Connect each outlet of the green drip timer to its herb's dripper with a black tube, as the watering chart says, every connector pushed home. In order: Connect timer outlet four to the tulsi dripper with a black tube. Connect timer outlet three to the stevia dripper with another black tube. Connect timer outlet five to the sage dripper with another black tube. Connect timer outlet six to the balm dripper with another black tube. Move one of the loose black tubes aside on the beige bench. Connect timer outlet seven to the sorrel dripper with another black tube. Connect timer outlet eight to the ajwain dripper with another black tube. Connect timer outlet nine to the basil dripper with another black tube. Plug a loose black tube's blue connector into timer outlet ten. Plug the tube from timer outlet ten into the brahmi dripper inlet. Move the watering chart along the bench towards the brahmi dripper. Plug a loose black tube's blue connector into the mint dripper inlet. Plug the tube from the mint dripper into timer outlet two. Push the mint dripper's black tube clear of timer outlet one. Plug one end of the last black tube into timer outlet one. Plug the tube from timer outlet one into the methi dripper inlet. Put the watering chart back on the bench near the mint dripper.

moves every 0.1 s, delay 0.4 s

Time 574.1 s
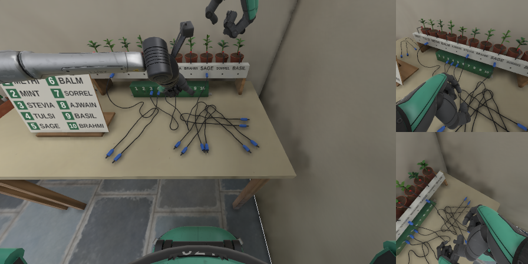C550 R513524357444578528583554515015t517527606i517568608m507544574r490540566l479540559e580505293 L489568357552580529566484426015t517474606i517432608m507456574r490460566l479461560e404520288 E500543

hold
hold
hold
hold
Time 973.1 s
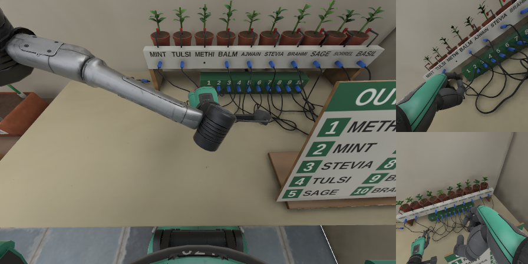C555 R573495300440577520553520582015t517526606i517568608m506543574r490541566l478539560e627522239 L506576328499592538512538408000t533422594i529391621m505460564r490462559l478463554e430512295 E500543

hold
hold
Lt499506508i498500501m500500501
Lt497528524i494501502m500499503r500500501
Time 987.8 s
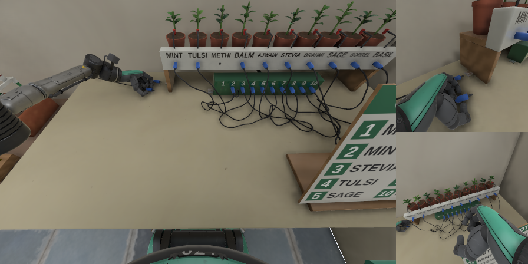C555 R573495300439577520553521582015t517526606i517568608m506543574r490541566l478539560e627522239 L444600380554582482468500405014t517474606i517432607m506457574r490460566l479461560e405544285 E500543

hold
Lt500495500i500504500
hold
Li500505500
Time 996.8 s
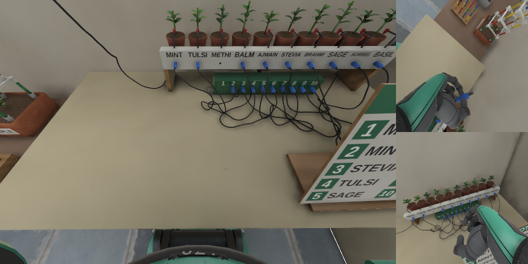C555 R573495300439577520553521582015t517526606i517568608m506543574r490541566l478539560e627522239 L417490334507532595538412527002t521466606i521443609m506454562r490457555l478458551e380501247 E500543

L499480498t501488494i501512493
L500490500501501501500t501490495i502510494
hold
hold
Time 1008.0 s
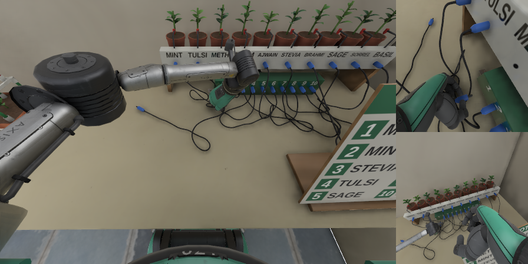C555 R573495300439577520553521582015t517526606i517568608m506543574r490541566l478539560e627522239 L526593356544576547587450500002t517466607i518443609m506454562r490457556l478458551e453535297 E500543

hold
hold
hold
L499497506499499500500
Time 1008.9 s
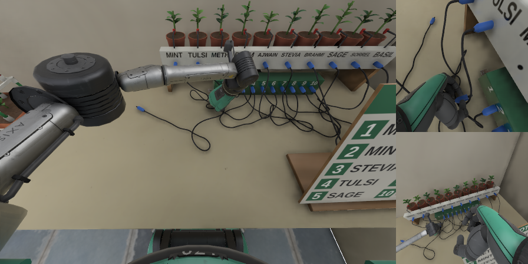C555 R573495300439577520553521582015t517526606i517568608m506543574r490541566l478539560e627522239 L525593357544577547586450502002t517466607i518443609m506454562r490457556l478458551e453535297 E500543

L500497510
L499498507
L500499505
L500500505
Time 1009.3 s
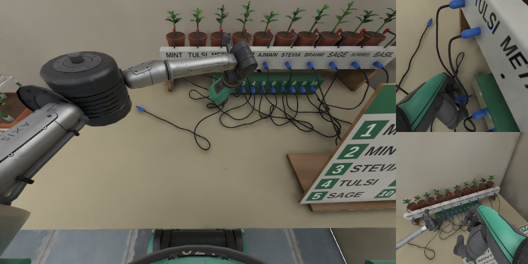C555 R573495300439577520553521582015t517526606i517568608m506543574r490541566l478539560e627522239 L525591363544577546586449505002t517466607i518443609m506454562r490457556l478458551e456534297 E500543

L501499505
L501499505
hold
Lt502492496i502509495
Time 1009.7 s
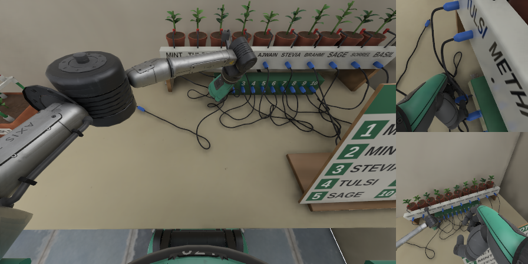C555 R573495300439577520553521582015t517526606i517568608m506543574r490541566l478539560e627522239 L525591366544577546586448505002t517466607i518443609m506454562r490457556l478458551e459534297 E500543

Lt502490495i502510494
Lt502489494i502512493
Lt502486493i503514491
L501499503t503479488i505520486m500501501l500501501
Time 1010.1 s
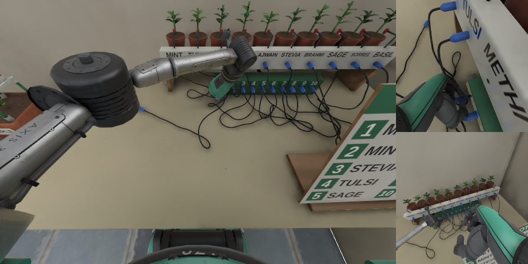C555 R573495300439577520553521582015t517526606i517568608m506543574r490541566l478539560e627522239 L526591367544577546586448506002t517466607i518443609m506454562r490457556l478458551e460534296 E500543

L502499505t504476485i506523483
L502499507
L502499508
L502498508m500499499l501499499
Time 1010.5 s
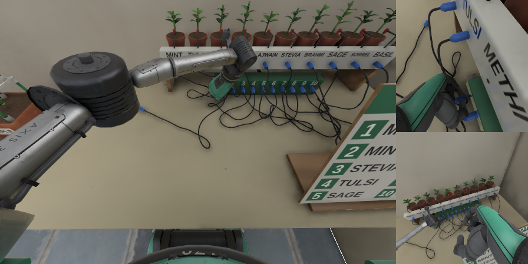C555 R573495300439577520553521582015t517526606i517568608m506543574r490541566l478539560e627522239 L526591367544577546586448506002t517466607i518443609m506454562r490457556l478458551e460534296 E500543

L503498510i506524482
L503498511
L503498512
hold
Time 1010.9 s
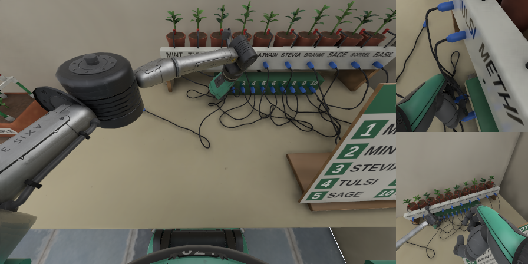C555 R573495300439577520553520582015t517526606i517568608m506543574r490541566l478539560e627522240 L526591369543578545586449506001t516464606i518442610m506455563r490457556l478459551e463534296 E500543

hold
hold
hold
hold
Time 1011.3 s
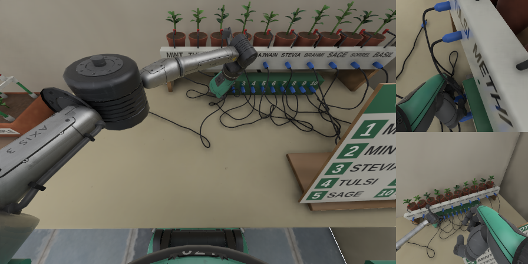C555 R573494300439577520553520582015t517526606i517568608m506543574r490541566l478539560e627523240 L527591371543578545586449506000t515463606i518441610m506454562r490457556l478458551e465534295 E500543

L501498504
L500498501
L499499499
L499499496
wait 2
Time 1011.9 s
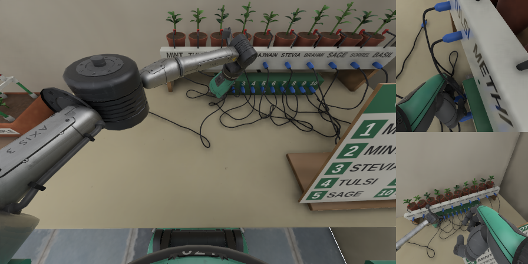C555 R573495300439577520553520582015t517526606i517568608m506543574r490541566l478539560e627523240 L526591371543578546585448506000t515463606i518441610m506454562r490457556l478458551e465534296 E500543

L500498498
hold
L500499499
hold
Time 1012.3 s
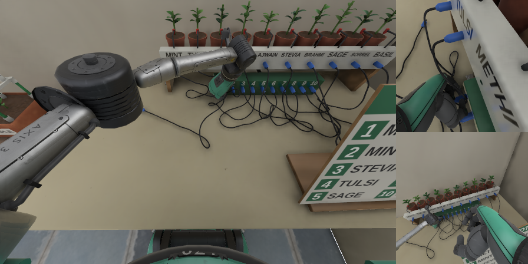C555 R573495300439577520553521582015t517526606i517568608m506543574r490541566l478539560e627522239 L526591369544577546586448505001t516464607i518442610m506454562r490457556l478458551e462534296 E500543

hold
hold
L500499500
hold
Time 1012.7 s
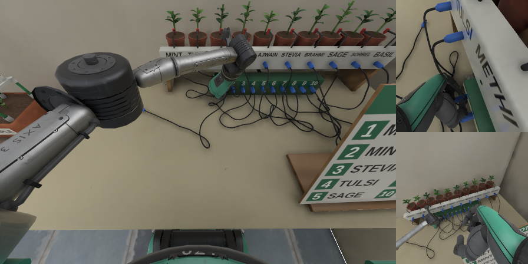C555 R573495300439577520553521582015t517526606i517568608m506543574r490541566l478539560e627522239 L526591369544577546586448505001t516464607i518442610m506454562r490457556l478458551e462534296 E500543

hold
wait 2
Lt504480487i505521484m500501501r500500501l500501501
Lt502492494i502509492m500501505r499500503l500501502
Lt501505500i500495497m500503508r500502508l501502505
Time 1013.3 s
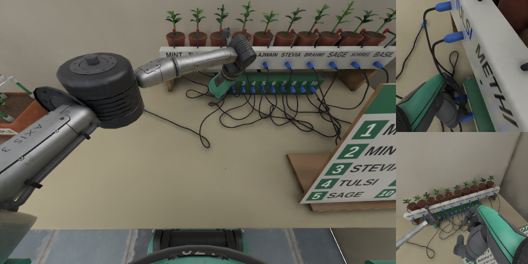C555 R573495300439577520553521582015t517526606i517568608m506543574r490541566l478539560e627522239 L526591370544577546586448505001t516464607i518442610m506454562r490457556l478458551e463534296 E500543

Lt501509500i499491498m500501507r500503508l501502507
Lt501511501i499490499r500502506l501502506
Lm500500502r500501503
Lt500503500i500498500m500500504l500500502
Lr500500501
L499498498t500499500
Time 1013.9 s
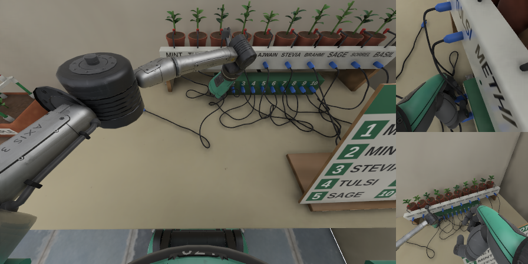C555 R573495300439577520553521582015t517526606i517568608m506543574r490541566l478539560e627522239 L526591370544577546586448505008t517469606i518436607m506457570r490460564l479461557e463534296 E500543

L497496496
L496493492
L495492489
L496492485
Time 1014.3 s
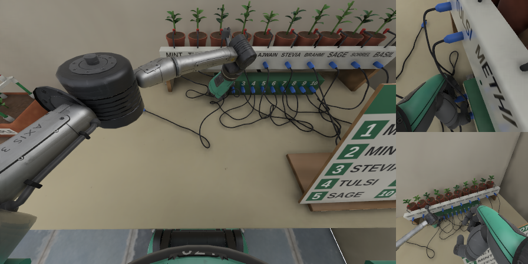C555 R573495300439577520553521582015t517526606i517568608m506543574r490541566l478539560e627522239 L526591370544577546586448505015t517474607i517432607m506457574r490460566l479461559e463534296 E500543

L496494483
L497495481
L498495481
L499493481
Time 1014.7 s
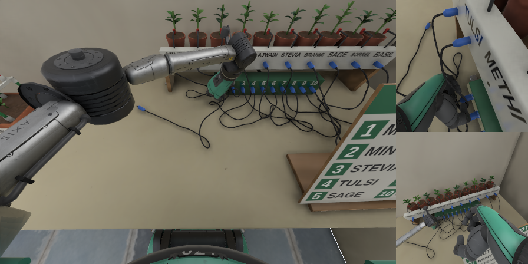C555 R573495300439577520553521582015t517526606i517568608m506543574r490541566l478539560e627522239 L524588366544577546586448505014t517474607i517432607m506457574r490460566l479461560e458533297 E500543

L499489482
L499482480
L497474477500501500500
L492468473
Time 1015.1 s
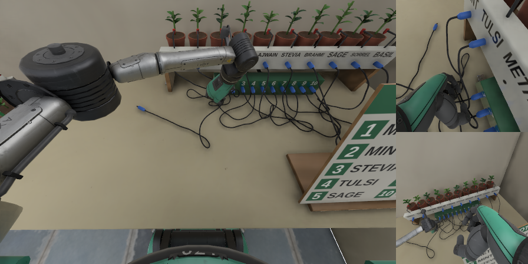C555 R573495300439577520553521582015t517526606i517568608m506543574r490541566l478539560e627522239 L523586358544577546586448505014t517474607i517432607m506457574r490460566l479461560e452532298 E500543

L486464471500501500500
L476463474501502500500
L467465480
L458471487501502499500
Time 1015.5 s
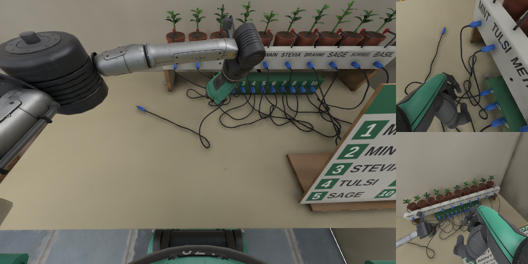C555 R573495300439577520553521582015t517526606i517568608m506543574r490541566l478539560e627522239 L522577349544577546585448504014t517474607i517432607m506457574r490460566l479461560e447528298 E500543

L453476493501502499500
L450478497501501499500
L450479497501501499500
L453478495501501500500
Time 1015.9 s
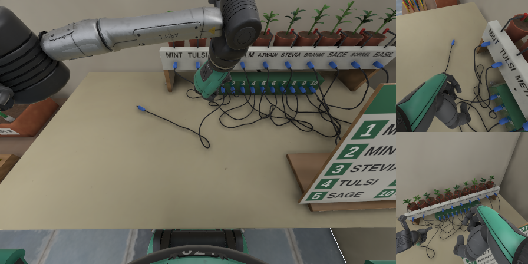C555 R573495300439577520553521582015t517526606i517568608m506543574r490541566l478539560e627522239 L511563339546576546585448502014t517474607i517432607m506457574r490460566l479461560e434522297 E500543

L457475490501501500500
L466477489
L478482490e480486484
L490489494500500500500e490486490
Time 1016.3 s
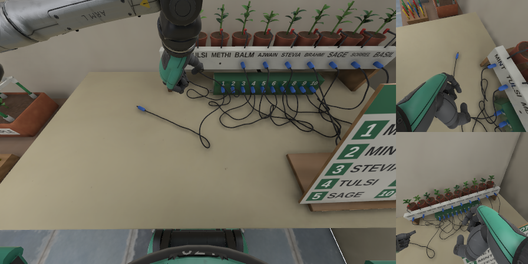C555 R573495300439577520553521582015t517526606i517568608m506543574r490541566l478539560e627522239 L491553337548574547584446499014t517474607i517432607m506457574r490460566l479461560e414519291 E500543

L497495497e496491495
Le500497499
hold
hold
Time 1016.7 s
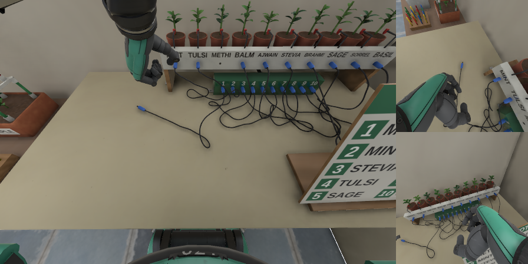C555 R573495300439577520553521582015t517526606i517568608m506543574r490541566l478539560e627522239 L479545332549573548584446497014t517474607i517432607m506457574r490460566l479461560e402516283 E500543

B499503500
B497509500
B495518500
B493528500
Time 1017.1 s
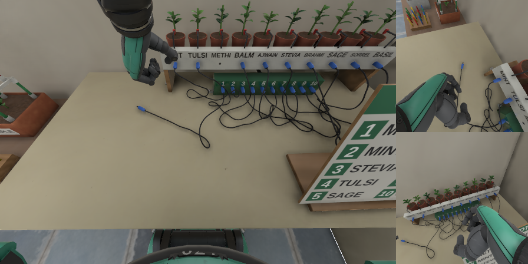C555 R573495300439577520553521582015t517526606i517568608m506543574r490541566l478539560e627522239 L478545332549573548584446497014t517474607i517432607m506457574r490460566l479461560e400514282 E500543

B490536501
B488543501
B486548501
B485552500
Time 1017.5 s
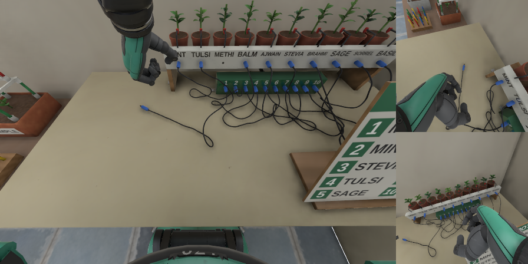C555 R573495300439577520553521582015t517526606i517568608m506543574r490541566l478539560e627522239 L478545332548574547584446497014t517474607i517432607m506457574r490460566l479461560e401514282 E500543

B485554501
B485555501
B485554501
B486550500
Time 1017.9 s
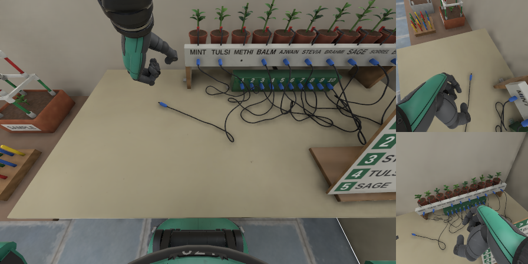C555 R573495300439577520553521582015t517526606i517568608m506543574r490541566l478539560e630522240 L478545332549573548584446497014t517474607i517432607m506457574r490460566l479461560e403514282 E500543

B488545500
B489538501
B491531501
B494522500
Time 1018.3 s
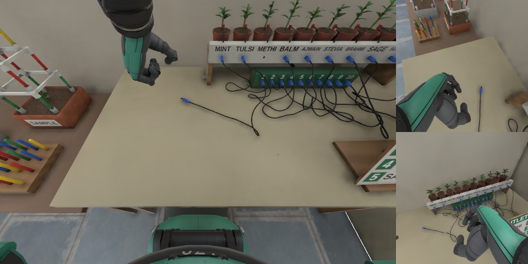C555 R573495300439577520553521582015t517526606i517568608m506543574r490541566l478539560e630522240 L478545332549573548584446497014t517474607i517432607m506457574r490460566l479461560e404514282 E500543

B497513500
hold
hold
hold
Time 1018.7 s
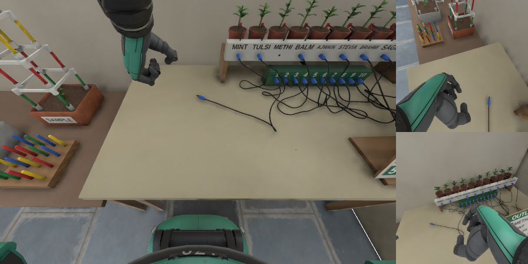C555 R573495300440577520553520582015t517526606i517568608m506543574r490541566l478539560e629522240 L478545332549573548584446497014t517474607i517432607m506457574r490460566l479461560e402514282 E500543

hold
hold
hold
hold
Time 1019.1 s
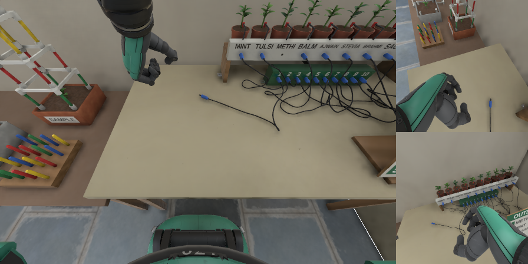C555 R573495300439577520553521582015t517526606i517568608m506543574r490541566l478539560e627522239 L478545332549573547584446497014t517474607i517432607m506457574r490460566l479461560e400514282 E500543

hold
R495504502500501500500
R487509506500502500500
R476517512500504500500
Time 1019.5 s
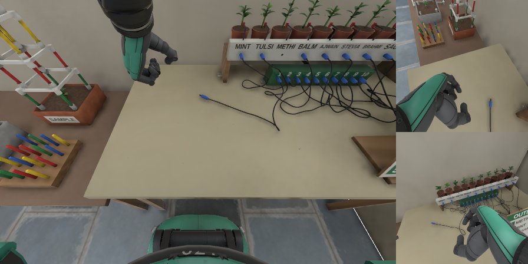C555 R573495300439577520553521582015t517526606i517568608m506543574r490541566l478539560e627522239 L478545332549573548584446497014t517474607i517432607m506457574r490460566l479461560e401514282 E500543

R468523517500505500500
R464526520500505500500
R464527522501504500500
R465527524501504500500 L499499500
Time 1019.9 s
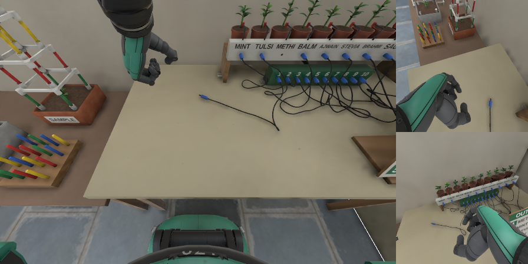C555 R569497302440577521555520581015t517526606i517568608m506543574r490541566l478539560e627523240 L478545332549573548584446497014t517474607i517432607m506457574r490460566l479461560e400514282 E500543

R465528525501504499500 L499499500501500501500
R466528526501503498500
R467528527501502498500
R469528528501502498500
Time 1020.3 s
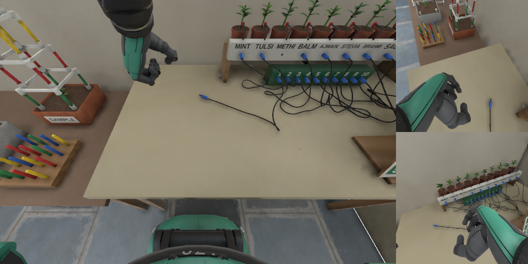C555 R555509311442577526560519577015t517526606i517568608m506543574r490541566l478539560e624525250 L478545332549573548584446497014t517474607i517432607m506457574r490460566l479461560e400514282 E500543

R470529528501501498500
R471530529502500497500
R473531530502500497500 L499499500501500501500
R475533530501500497500
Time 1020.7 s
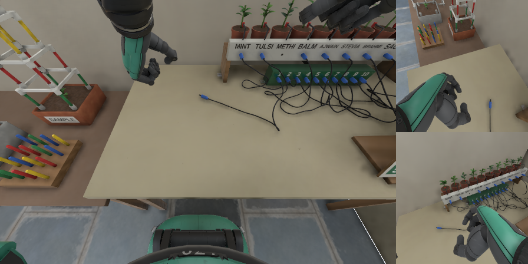C555 R540521322445578529564517575015t517526606i517568608m506543574r490541566l478539560e617528265 L478544332548573548585447497014t517474607i517432607m506457574r490460566l479461560e401514282 E500543

R477534530501499497500 L500499499
R479535530501498496500
R481537529502498496500
R484539528502498496500
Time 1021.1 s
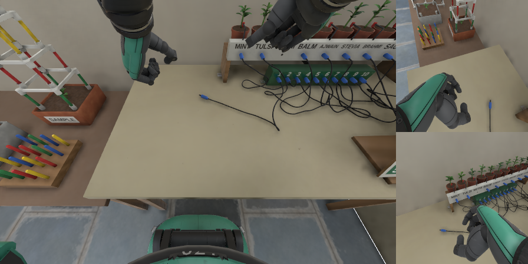C555 R528534334448580530564513576015t517526606i517568608m506543574r490541566l478539560e609533276 L478544332547573549585447497014t517474607i517432607m506457574r490460566l479461560e401513282 E500543

R486541527501497497500 L499499500501499500500
R489542526501496497500
R491543525502496496500 L500500500500500501500
R494545524502495496500 L500500500
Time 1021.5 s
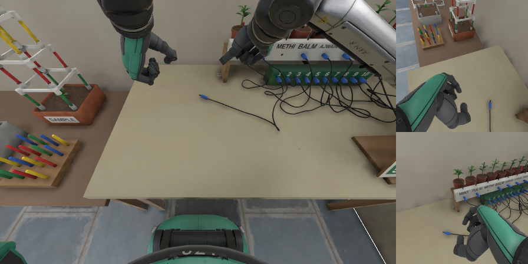C555 R519549346452582530562508578015t517526606i517568608m506543574r490541566l478539560e601538282 L478544332547573549585448497014t517474607i517432607m506457574r490460566l479461560e401513282 E500543

R496546522501495497500
R499547519501495497500 L500499500501500500500
R502544516501495498500
R503534511501496498500
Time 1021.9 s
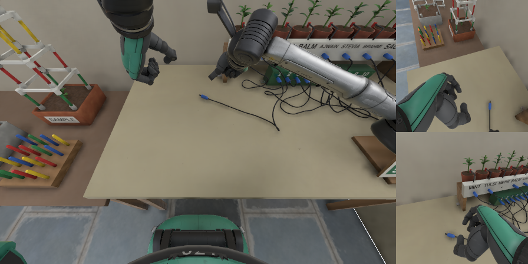C555 R514567357455585528558503582015t517526606i517568608m506543574r490541566l478539560e596544284 L478544332546573550586448497014t517474607i517432607m506457574r490460566l479461560e401513282 E500543

R503523507501498499500
R502511503
R502504501
R502500500500500500500
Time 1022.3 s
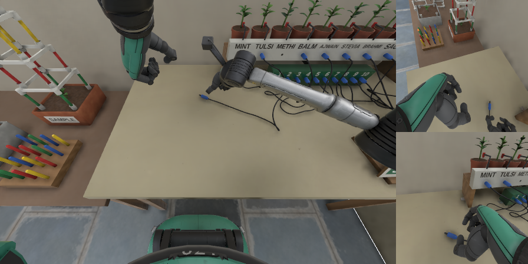C555 R513586364456586525551501586015t517526606i517568608m506543574r490541566l478539560e594550284 L478544332546573550586448496014t517474607i517432607m506457574r490460566l479461560e401513282 E500543

hold
R499501500
R493507502
R488514505500502500500
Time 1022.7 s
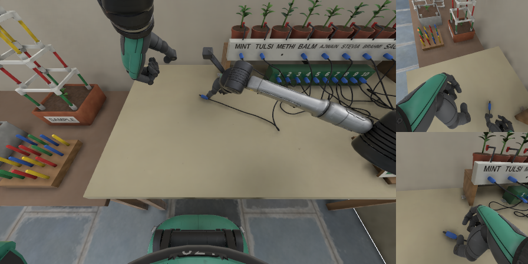C555 R514591365456586525550500587015t517526606i517568608m506543574r490541566l478539560e593552283 L478544332546573550586448496014t517474607i517432607m506457574r490460566l479461560e401513282 E500543

R485518506500503499500
R486518505
R491517503500501500500
R497515501 L500499499
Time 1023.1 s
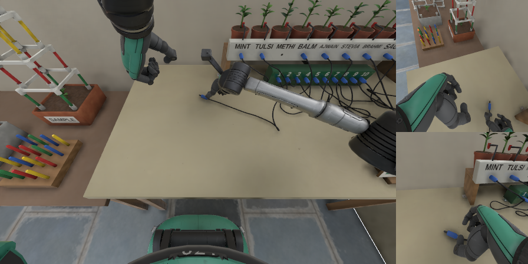C555 R512593365456586525550500587015t517526606i517568608m506543574r490541566l478539560e592553284 L478544332546573550586448496014t517474607i517432607m506457574r490460566l479461560e401513282 E500543

R500510500
R500506500
R500503500
hold
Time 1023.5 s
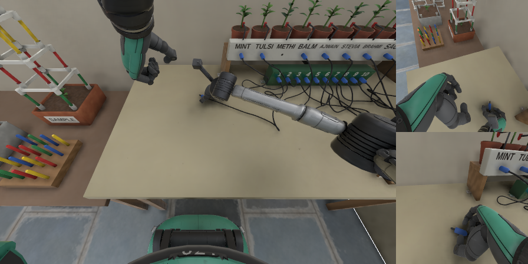C555 R507600367458587526552500585015t517526606i517568608m506543574r490541566l478539560e586556286 L478544332546573550586448496014t517474607i517432607m506457574r490460566l479461560e401513282 E500543

hold
Rt501505500i500495500
hold
Ri500495500
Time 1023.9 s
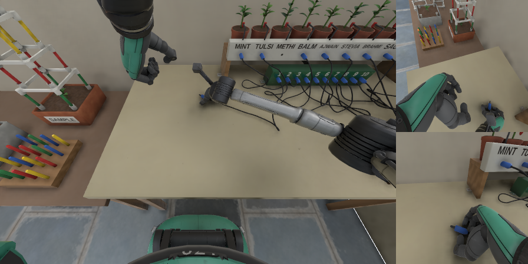C555 R507603367457587526552500585015t517526606i518568608m506543574r490541566l478539560e586558286 L478544332546573550586448496014t517474607i517432607m506457574r490460566l479461560e401513282 E500543

Ri500495500
Rt500501500i501495500
Rt500501500i501495500
Rt500503500i501495500
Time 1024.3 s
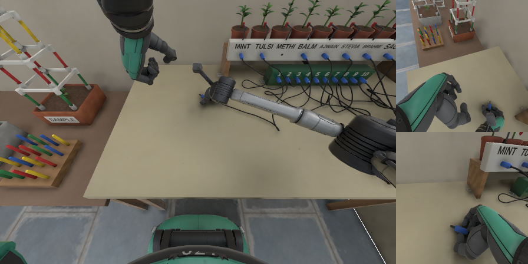C555 R507603367458587526552500585009t518530606i518564608m506543574r490541566l478539560e586558286 L478544332546573550586448496014t517474607i517432607m506457574r490460566l479461560e401513282 E500543

Rt500504500i500498500
Rt500504498i500496498m500500499r500500499l500500499
Rt500509496i501491495m500500497r500500497l501500497
Rt501512494i502487493
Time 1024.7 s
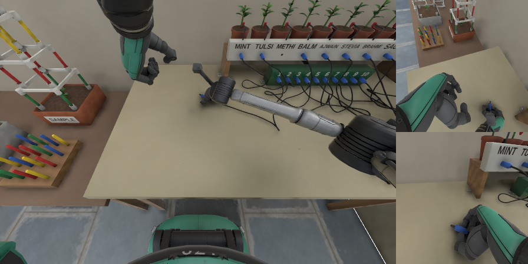C555 R507603367458587526552500585005t518532606i519559608m506543574r490541566l478539560e586558286 L478544332546573550586448496014t517474607i517432607m506457574r490460566l479461560e401513282 E500543

Rt501508496i502491496m500500497r500500497 L500500500
Rt501510496i502491496m500500497r499500497l501500498
Rt501506498i501494498m500500497l500500498
Rm500500497r500500497l500500498
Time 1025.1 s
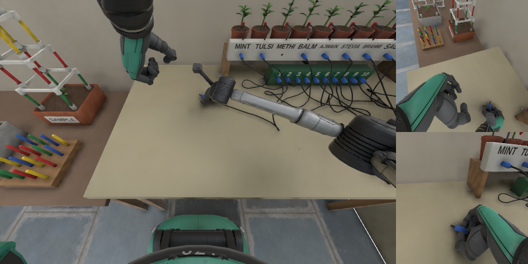C555 R507603367458587526552500585002t518534606i518557607m506543572r490541564l479539558e586558285 L478544332546573550586448496014t517474607i517432607m506457574r490460566l479461560e401513282 E500543

Rm500500497l500500498
R500500500t500508496i501492496m500500497r500501497l500501498
Rt501509496i502490495m500500497l500501498
Rt501511495i502489494m500500497r500501498l500501498
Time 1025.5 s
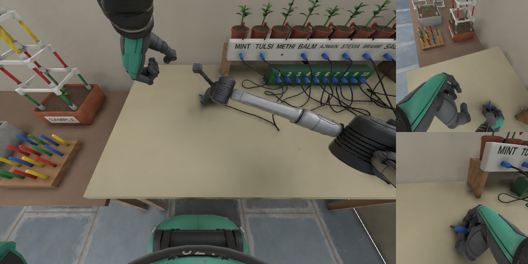C555 R507603367457587526552500585002t518534606i519557608m506543569r490540561l479539555e586558286 L478544332546573550586448496014t517474607i517432607m506457574r490460566l479461560e401513282 E500543

Rt501512494i502488493m500501498r500501498l500501498
R500498500t501508496i502492496m500501498
R500496500t501506497i501494497m500501499
R500492500m500501499r499501499l500501499
